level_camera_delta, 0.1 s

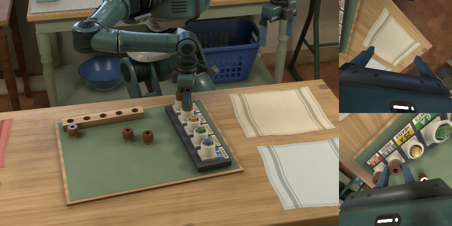R 38 924 1409, 0 100 0, -14 0 -99, 34. L 333 777 1566, 0 100 0, 81 0 59, 110. Base. Camera 1849, -1 56 83, 100 2 0

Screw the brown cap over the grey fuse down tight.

R500500499500557500467 L500500500 B500500500
